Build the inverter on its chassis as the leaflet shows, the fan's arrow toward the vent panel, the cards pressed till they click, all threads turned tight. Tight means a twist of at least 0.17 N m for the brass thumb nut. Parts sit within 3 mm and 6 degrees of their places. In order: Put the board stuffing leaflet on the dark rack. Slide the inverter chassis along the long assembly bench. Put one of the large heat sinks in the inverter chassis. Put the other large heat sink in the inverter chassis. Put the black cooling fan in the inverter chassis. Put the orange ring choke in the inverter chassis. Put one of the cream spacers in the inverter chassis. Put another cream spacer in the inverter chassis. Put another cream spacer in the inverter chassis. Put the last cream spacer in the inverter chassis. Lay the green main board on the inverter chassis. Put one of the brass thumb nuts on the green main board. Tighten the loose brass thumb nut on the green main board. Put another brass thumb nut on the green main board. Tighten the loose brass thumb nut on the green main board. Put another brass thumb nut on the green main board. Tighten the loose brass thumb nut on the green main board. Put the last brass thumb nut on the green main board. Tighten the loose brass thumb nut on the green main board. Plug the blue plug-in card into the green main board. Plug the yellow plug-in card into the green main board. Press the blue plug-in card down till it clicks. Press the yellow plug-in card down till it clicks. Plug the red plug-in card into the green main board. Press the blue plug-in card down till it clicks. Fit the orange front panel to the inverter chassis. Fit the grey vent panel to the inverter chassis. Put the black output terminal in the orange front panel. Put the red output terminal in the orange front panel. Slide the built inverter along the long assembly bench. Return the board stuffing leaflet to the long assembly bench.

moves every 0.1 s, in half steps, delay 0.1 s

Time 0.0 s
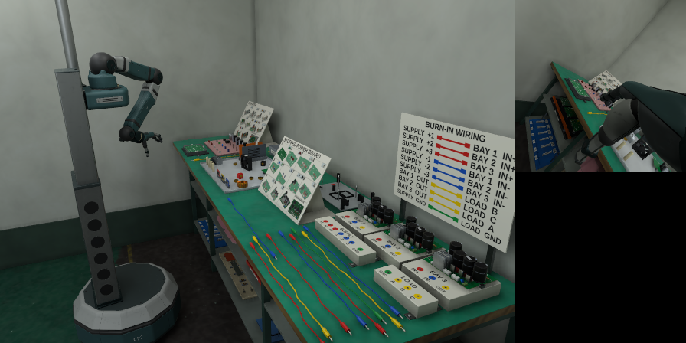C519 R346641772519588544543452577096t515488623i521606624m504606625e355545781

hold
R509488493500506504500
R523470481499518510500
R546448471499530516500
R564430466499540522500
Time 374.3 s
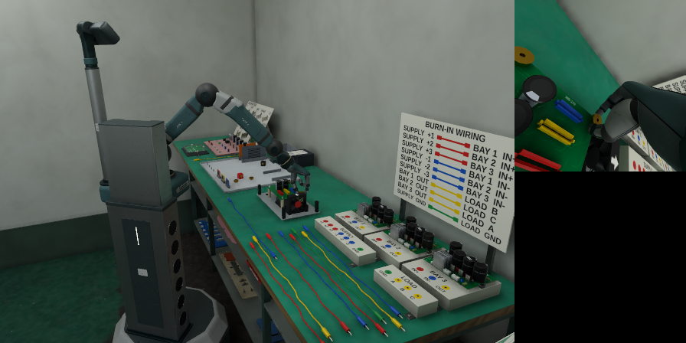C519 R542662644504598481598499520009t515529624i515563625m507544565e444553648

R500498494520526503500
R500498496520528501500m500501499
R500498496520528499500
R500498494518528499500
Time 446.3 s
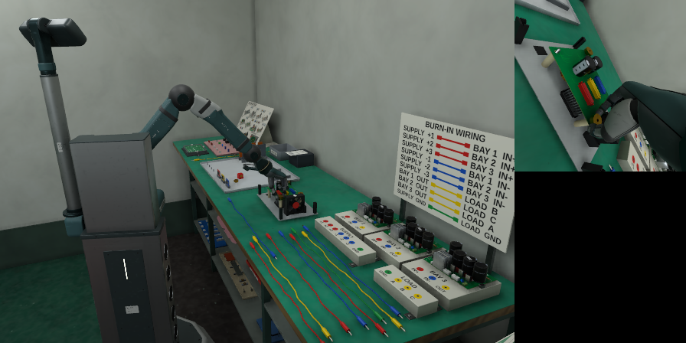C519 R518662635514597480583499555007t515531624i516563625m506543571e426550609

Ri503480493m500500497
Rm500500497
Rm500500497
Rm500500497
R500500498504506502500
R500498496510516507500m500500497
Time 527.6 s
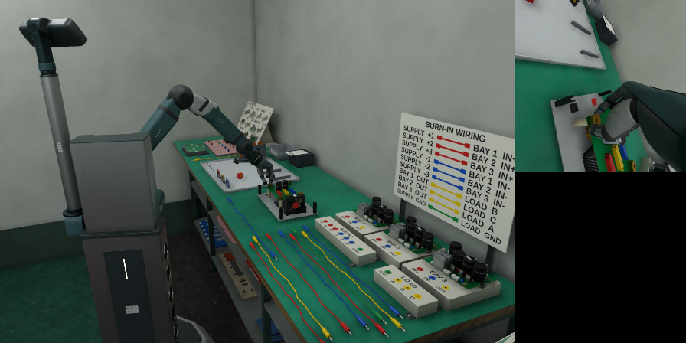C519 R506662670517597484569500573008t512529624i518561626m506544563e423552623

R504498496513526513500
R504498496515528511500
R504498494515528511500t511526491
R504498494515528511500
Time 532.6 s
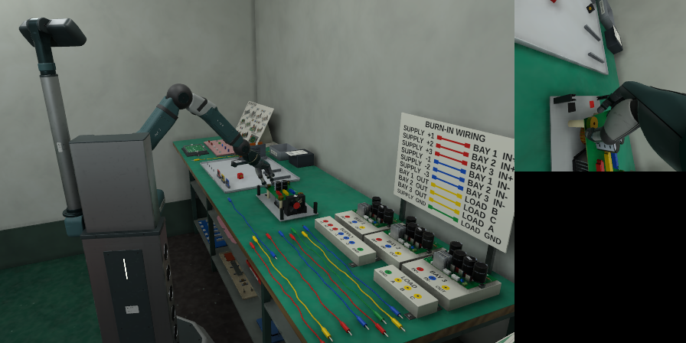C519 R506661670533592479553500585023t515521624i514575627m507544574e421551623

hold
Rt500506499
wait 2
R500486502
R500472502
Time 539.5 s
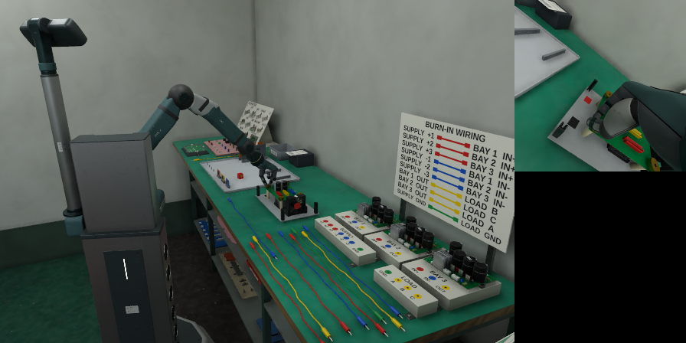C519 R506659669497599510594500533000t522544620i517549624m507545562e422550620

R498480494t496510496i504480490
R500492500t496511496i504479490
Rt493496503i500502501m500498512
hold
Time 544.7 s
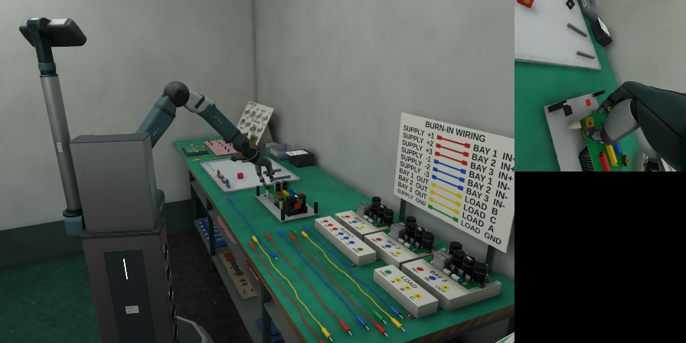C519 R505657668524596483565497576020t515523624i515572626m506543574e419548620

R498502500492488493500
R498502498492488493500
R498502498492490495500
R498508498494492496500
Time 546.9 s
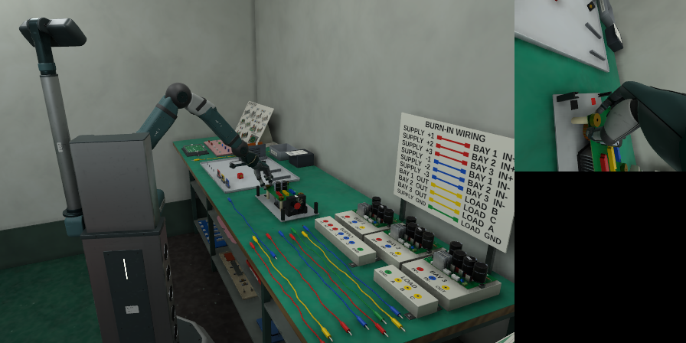C519 R505662667532592479555500583020t515523624i515572626m506543574e420550621

hold
Rt500504500i500496500
Rt500504500i500496500
hold
Rt500503499i500496499
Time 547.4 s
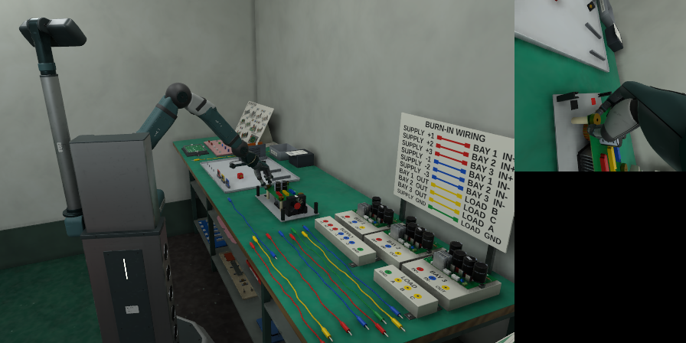C519 R505662667532592479555500583009t515530624i515564625m506543574e420550621

Rt501513496i502487496m500500498
Rt502521493i504479492m501500497
Rt502523492i504477491
Rt503523492i504477491m500500497
Rm500500497
Rm500500497
Rm500500497
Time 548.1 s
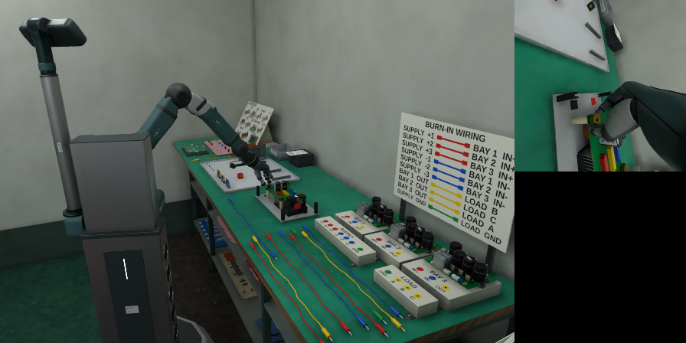C519 R505662667532592479555500583007t516530624i518562625m506543569e420550621

hold
R500500500502504504500m500500497
R500500500505512510500
R502500500509518515500m500500497
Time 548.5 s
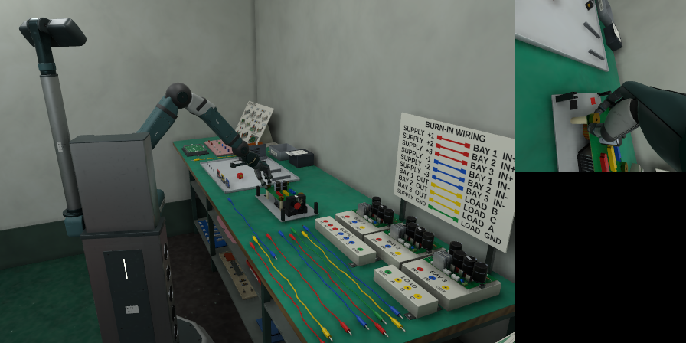C519 R505662667530593479557500582007t516530624i518562625m506543566e421550621

R502500500511522515500
R502500498513524515500
R502500498513524515500t504524491m500501499
R502500498513526515500
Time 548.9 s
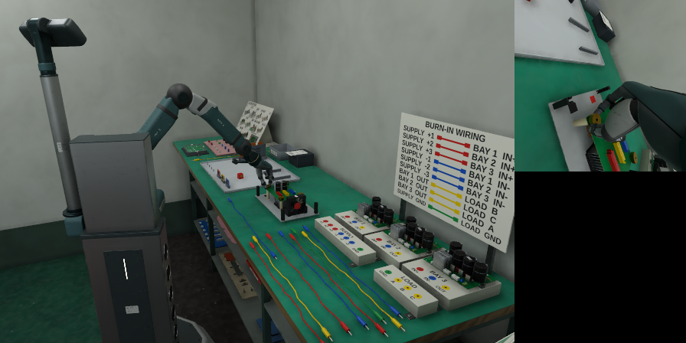C519 R505662667517597484570500572007t513530624i518562625m506543564e421550621

R504500498515526513500t507524491
R504500498515526511500
R504498496515528511500
R504498496515528511500t511524491m500501499
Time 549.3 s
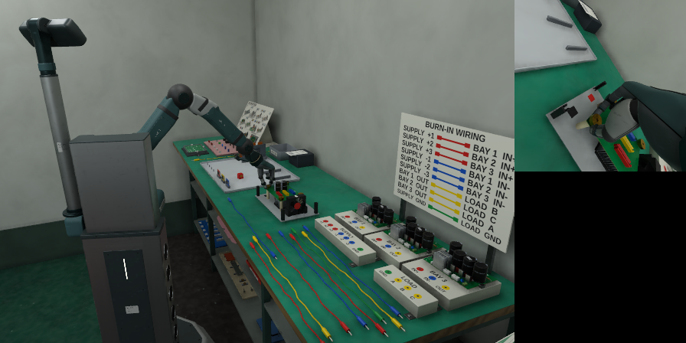C519 R505662667506600492582500558008t510530624i519561625m506544563e422551621

R502498496517528511500
R502498494517528509500t514525491
R502498494518528507500
R502498496514522507500
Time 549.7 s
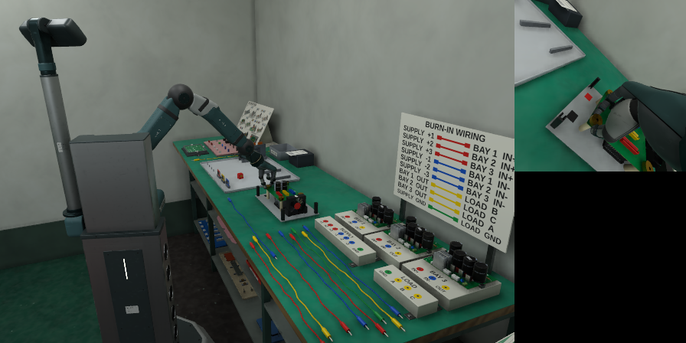C519 R505662667498600504592500540008t509531623i519561625m506545562e423551620

R502498496508512503500t516525491
hold
Rt518525491
hold
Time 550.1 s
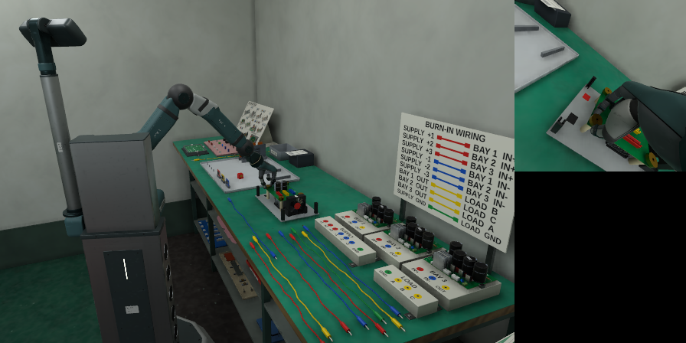C519 R505662667497600509594500533008t510530624i519561625m506545562e423550620

Rt510513497i499488496
Rt499500500i500499500
Rt498498500i500502500
Rt499497499i501504500
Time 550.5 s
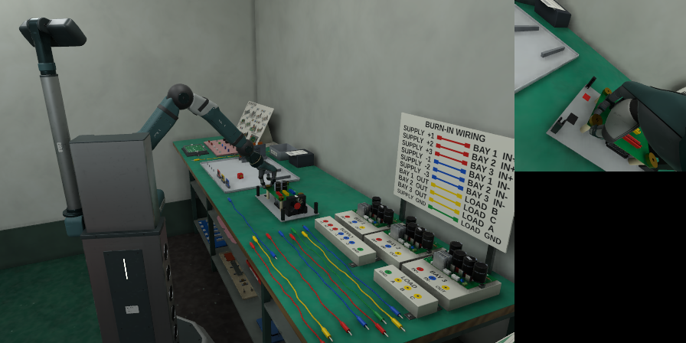C519 R505662667497600509594500533010t510528624i519563626m506545562e422550620

R502500496t502494500i500507500m500499503
Rt505494500i499508500m500499506
Rt505497501i497504500m500500507
Ri497501500m500500506
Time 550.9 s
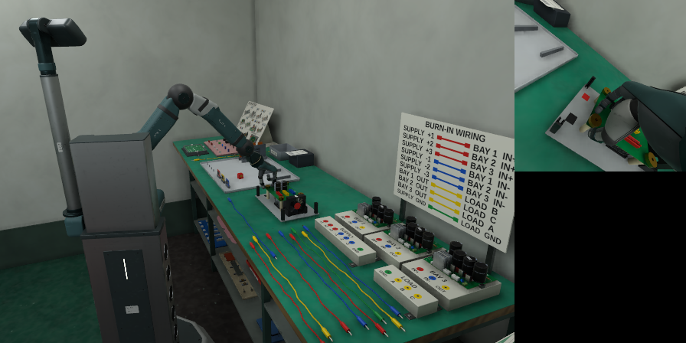C519 R505662666497600509594500533019t512523624i519570626m506544566e423550619

Ri497499500m500500505
Ri498500500m500499505
Rt501500500
hold
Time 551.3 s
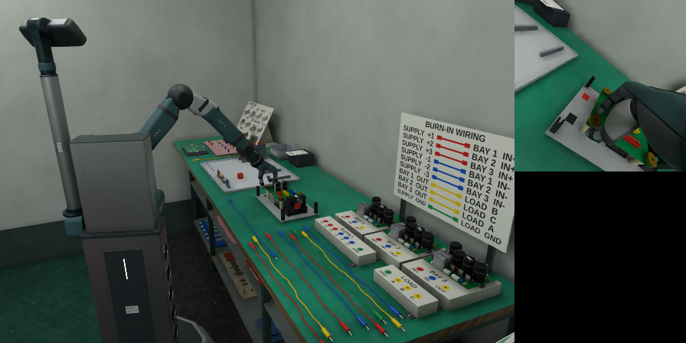C519 R505662666497600509594500533019t514523625i515571625m506543574e423550619

hold
R498488502
R498476502
R500474500
R500482500
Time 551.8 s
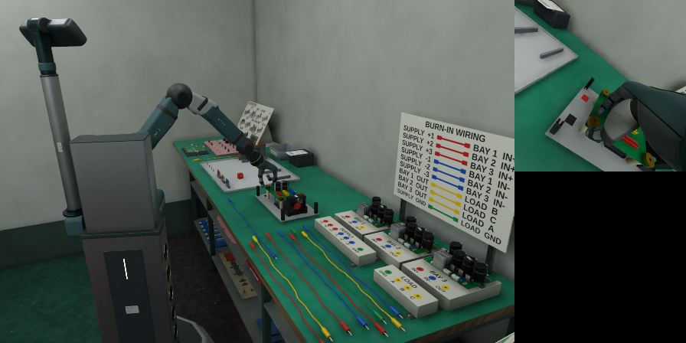C519 R505659667497600509594500533019t515523625i515571625m506543574e421549619

R500490500
hold
hold
hold
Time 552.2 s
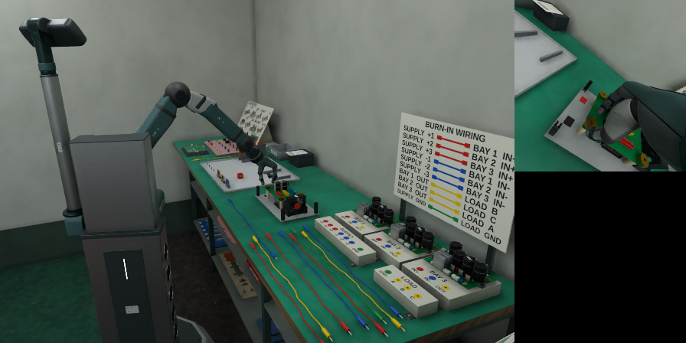C519 R505657667497600509594500533019t515523625i515571625m506543574e420548618

Rt515514500i506486500m499492500
Rt519531492i505478494
Rt518531491i504477493
Rt513522491i500484493
Rt510510494m500499500
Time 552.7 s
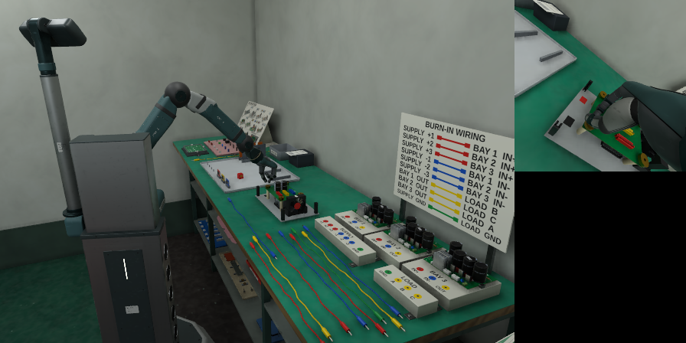C519 R505657667497600509594500533000t534550619i521549621m506536574e420548618

Rt509504497
Rt507501498
Rt506501498
Rt506501498
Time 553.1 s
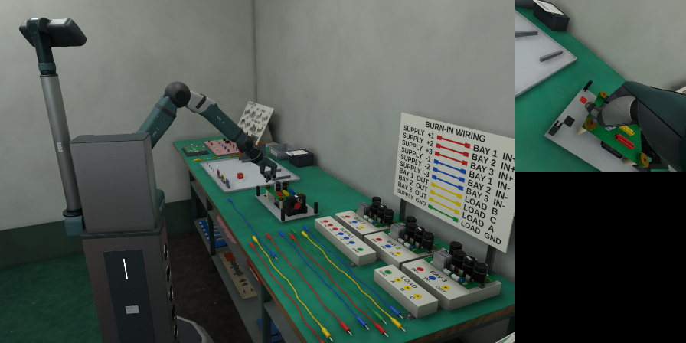C519 R505657667497600509594500533000t544556615i520543618m506535574e420548618

hold
Rt503500499
Rt503500499
R498500502502502502500
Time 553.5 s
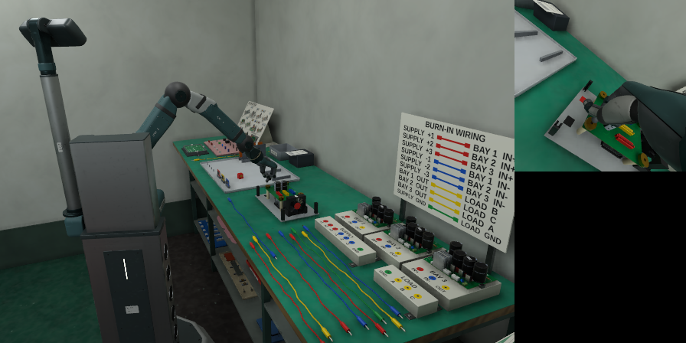C519 R505657667497600509594500533000t550557612i520543618m506535574e420548618

R489500507505510508500t502500499
R479502515509518517500
R466504524515528523500
R456506529518536529500
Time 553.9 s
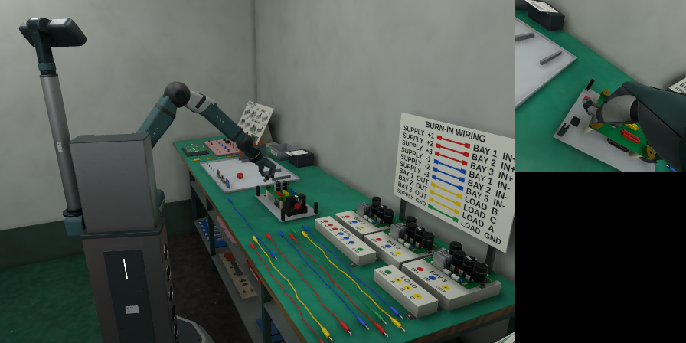C519 R501657670488598517597508521000t552557611i520543618m506535574e419548619

R450506533518542531500
R448506535516544533500
R448506535514544533500
R448506535512544531500
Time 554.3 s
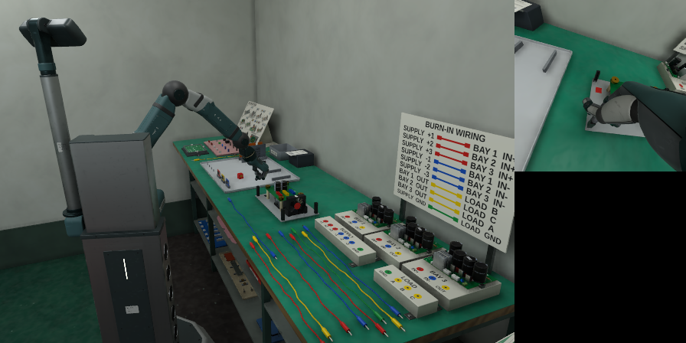C519 R491658676476591532596527496000t552557611i520543618m506535574e417547621

R446506534508546531500
R443506536506546530500
R443506538504548528500
R441506540502548528500
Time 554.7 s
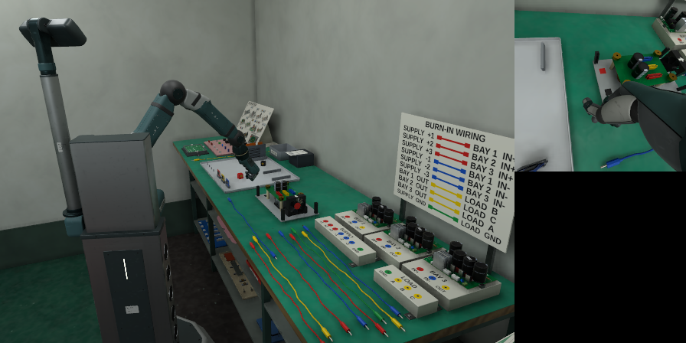C519 R478659685470582549579550465000t552557611i520543618m506535574e414547626

R441506540498548528500
R439506540496550526500
R437506542494550524500
R437506542491548521500
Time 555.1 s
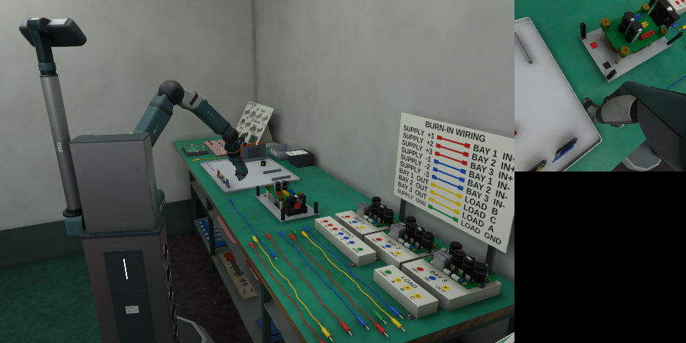C519 R465660694474578558551562440000t552557611i520543618m506535574e411548631

R445506538489544519500
R454504533489538513500
R466502524491526509500
R477500515494516506500
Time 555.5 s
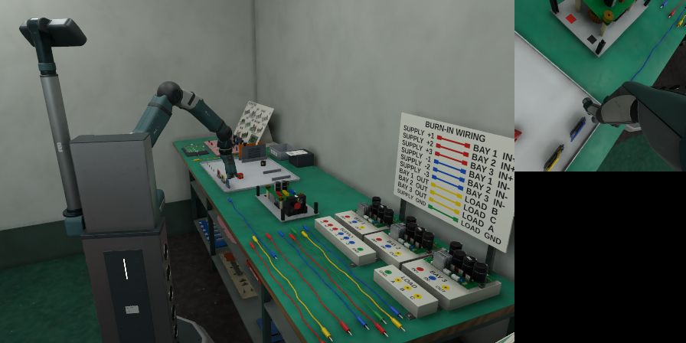C519 R456661701482579558526561425000t552557611i520543618m506535574e408550636

hold
R498500502500502500500
hold
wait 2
R491506519t499500500
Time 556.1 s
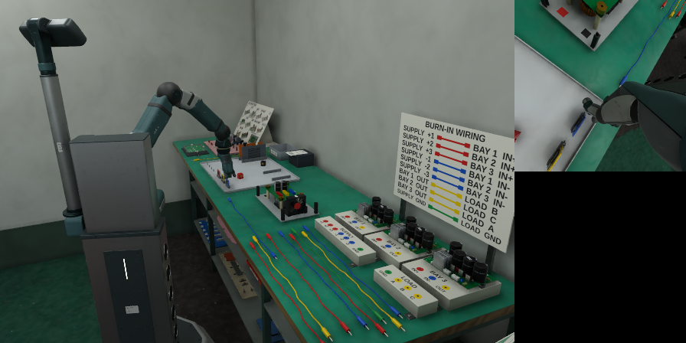C519 R454661702483580558523560423000t552557611i520543618m506535574e408550637

R481512539500498500500
R475520550
R475526548
R482532533
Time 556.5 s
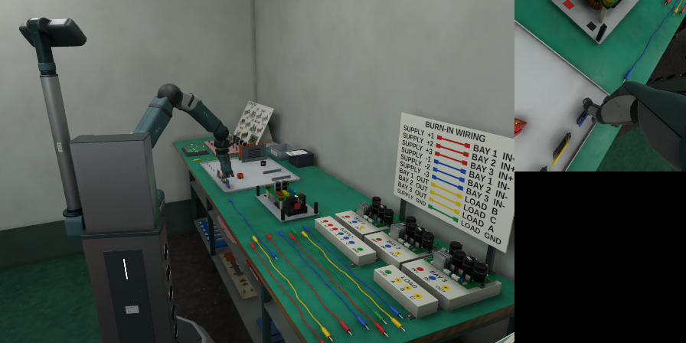C519 R450664710482580557523560423000t551557611i520543618m506535574e407554643

R493538514t499500500
R502534502
R504526500
R502514502t499501500
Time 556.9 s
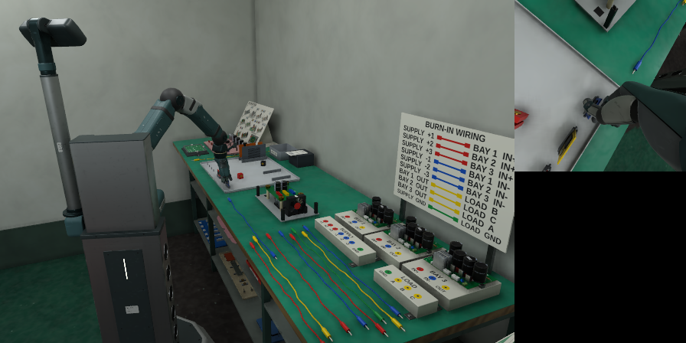C519 R449671713482580557523560423000t551557611i520543618m506535574e408557646

hold
hold
hold
Rt487506500
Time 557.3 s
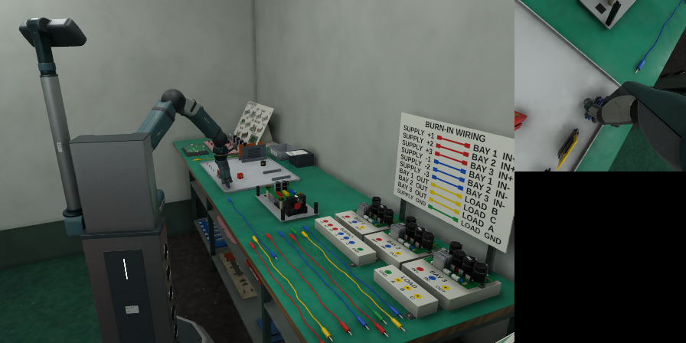C519 R449673713482580557523560424000t550558611i520543618m506535574e409558647

hold
Rt487506499
Rt488504500
Rt487502501i500498499
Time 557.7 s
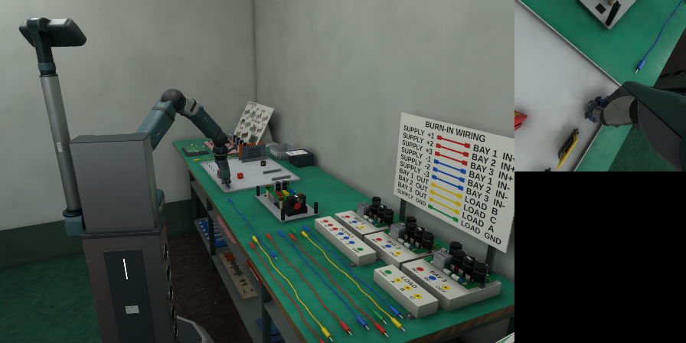C519 R449673713482580557523560424000t541561612i520544619m506535574e409558647

R502502498t487501502i500497498
Rt488498502
Rt489497503
Rt489495503
hold
